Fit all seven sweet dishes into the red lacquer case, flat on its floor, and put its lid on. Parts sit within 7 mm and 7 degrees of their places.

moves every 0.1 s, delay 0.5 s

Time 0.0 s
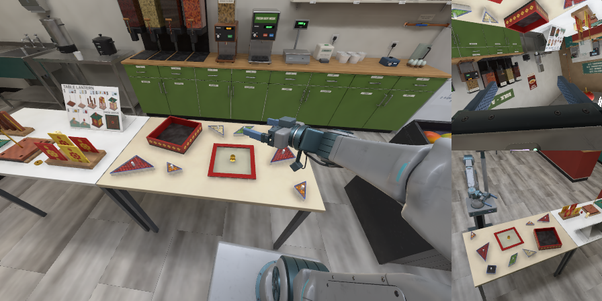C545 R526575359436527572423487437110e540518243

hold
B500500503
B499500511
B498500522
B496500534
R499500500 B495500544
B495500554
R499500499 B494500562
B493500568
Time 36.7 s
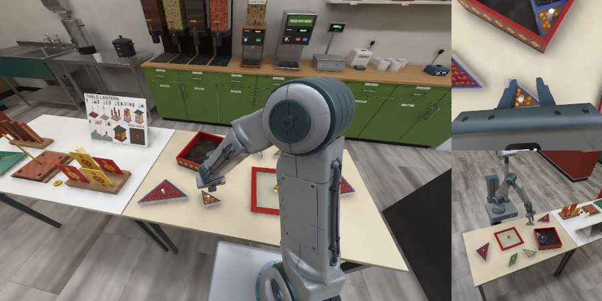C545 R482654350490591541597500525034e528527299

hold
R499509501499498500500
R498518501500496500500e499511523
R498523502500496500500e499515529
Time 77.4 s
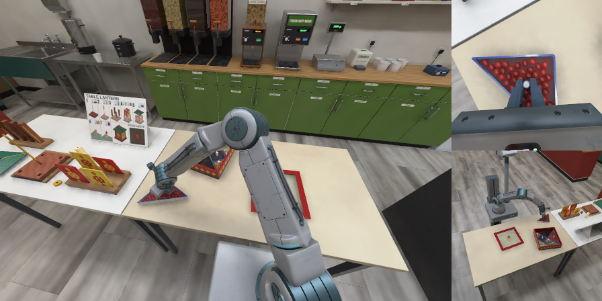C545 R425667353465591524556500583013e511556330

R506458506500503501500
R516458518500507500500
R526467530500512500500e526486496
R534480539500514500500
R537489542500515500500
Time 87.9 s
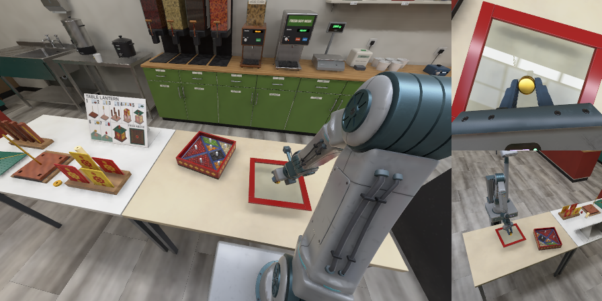C545 R558651362492592537598500522029e549523293

R452500530500504501500e453515514
R453500530500504500500e447518512
R452500530501504500500e445522509
R453501530501504500500e446526507
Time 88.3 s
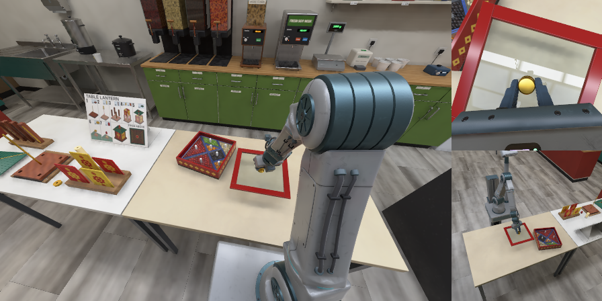C545 R539648375495593537599500516029e533525298

R454501530501504500500e447530505
R453500529501504500500e448534504
R453500529500504500500e450538504
R454500530500504500500e454542505
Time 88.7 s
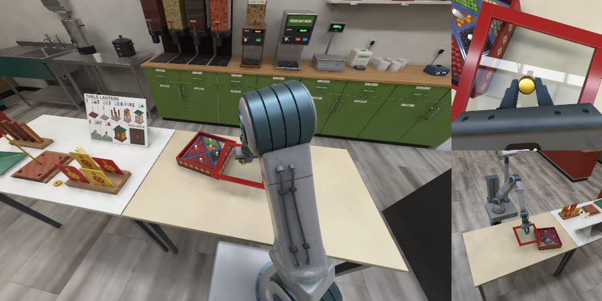C545 R519649389497593537600500509029e512533303

R455501530501504500500e459545505
R456501529501503500500e468543507
R459500526501502500500e474542508
R469500520e482534507
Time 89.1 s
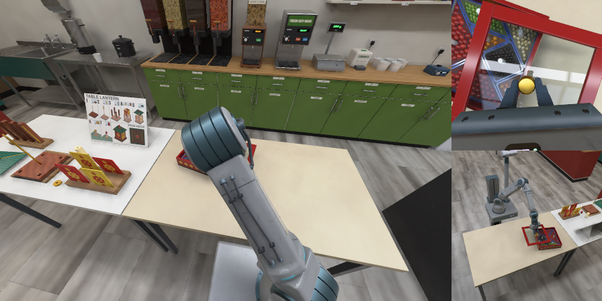C545 R499649402499593537600500502029e489548305

R480500513e486528504
R491498507e492516502
hold
hold
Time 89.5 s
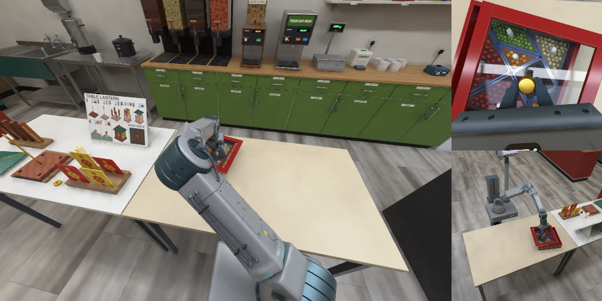C545 R481650414502593538600500497029e474567308

hold
hold
hold
hold
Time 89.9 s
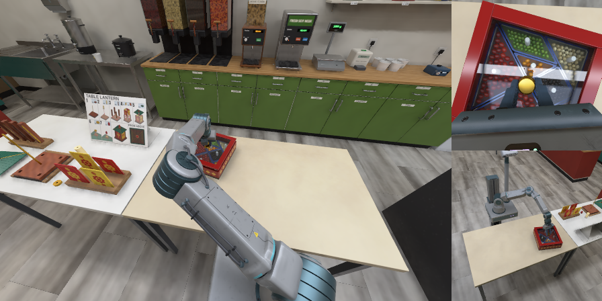C545 R475650418501592538600500497029e471574310

R502498499
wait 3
R499500500
R499502500500501500500e496507500
R500505500
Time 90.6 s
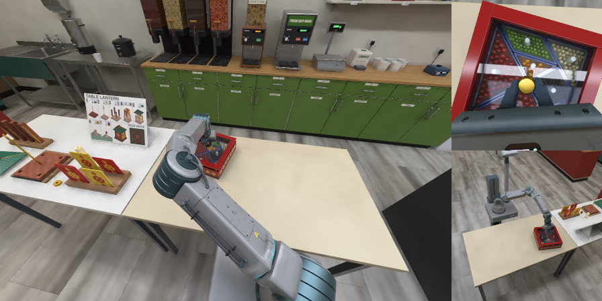C545 R475650418501592538600500497029e471574309

R500507500
R501507500
R501506500
hold
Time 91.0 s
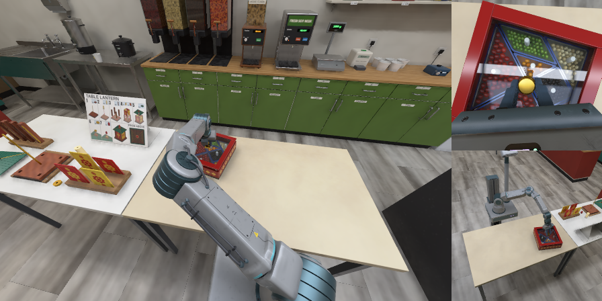C545 R475651418501592538600500496029e470575310

hold
R500501499500500500510
R500501499500500500509
R500499499
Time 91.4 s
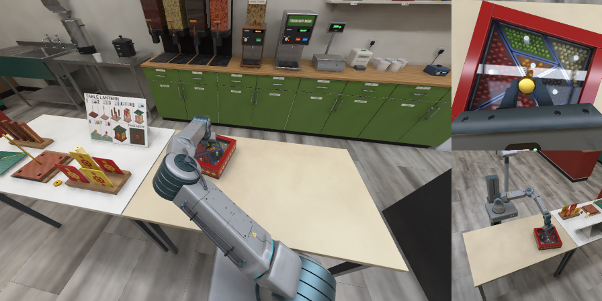C545 R475654418502592538600500496029e469577310

R500491500
R500481500
R501471497
R503465493500500500532e500485489
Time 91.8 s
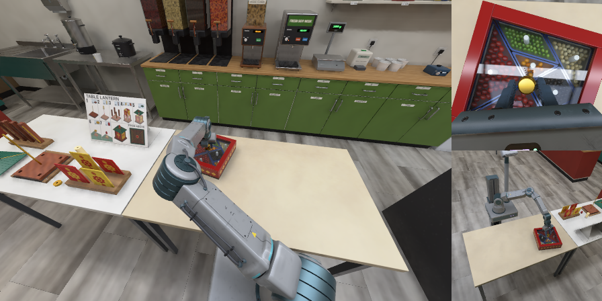C545 R475654418502592538600500496039e469578310

R508462482e499479480
R512464471
R515467463
R516471460
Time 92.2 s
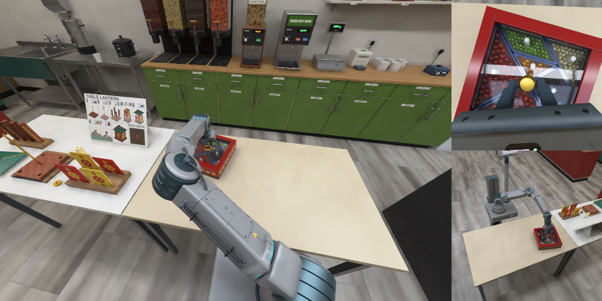C545 R475645417502592538600500496038e470574309

R515476461
R514479465
R511484473
R507490482
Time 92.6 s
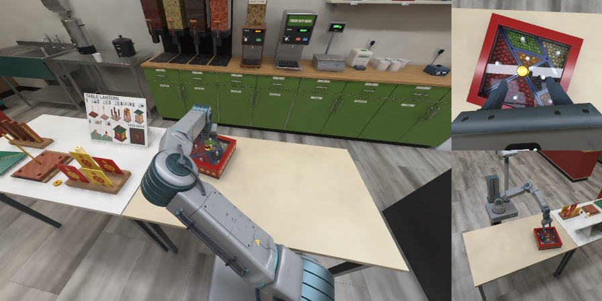C545 R480630405501592539600500496070e470563297

R503495491
hold
R501500500
hold
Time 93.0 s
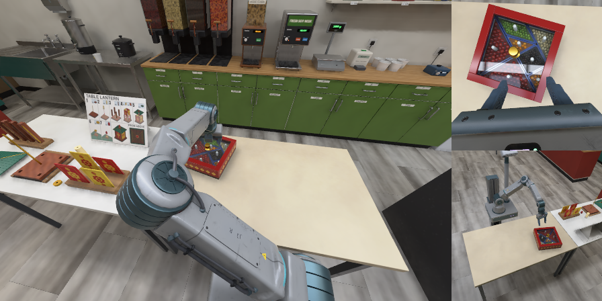C545 R485623392501592539600500496070e471553284

hold
hold
hold
hold
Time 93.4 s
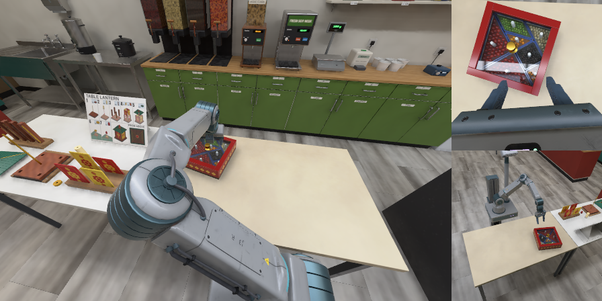C545 R485622390502592538600500496070e471551281

hold
hold
hold
hold
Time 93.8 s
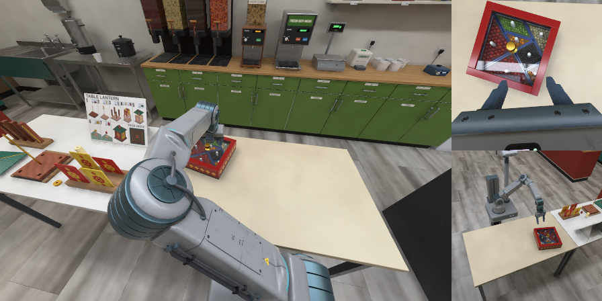C545 R486622390502592538600500496070e471551281

hold
hold
hold
hold
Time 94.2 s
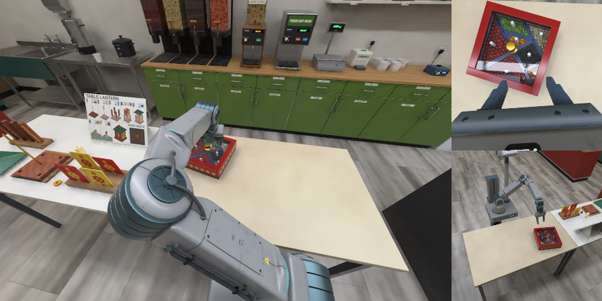C545 R486622390502592538600500496070e471552281

done
